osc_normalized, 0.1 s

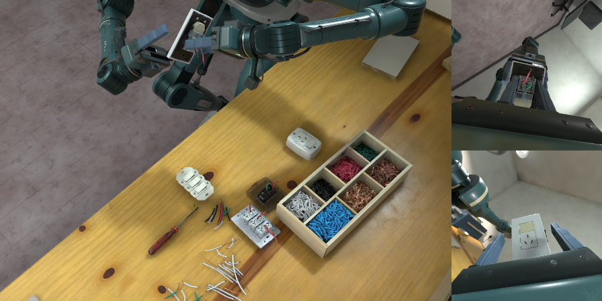R 387 188 1027, -59 54 60, 69 -6 72, 96. L 384 247 1033, 35 -84 -41, 69 -6 72, 36. Camera 946 862 1835, -41 -39 -82, -68 73 0

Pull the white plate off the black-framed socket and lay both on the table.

[-0.003, 0.034, 0.005, -0.004, 0.005, -0.005, -0.75, 0.000, 0.000, 0.000, 0.000, 0.000, 0.000, 1.00]
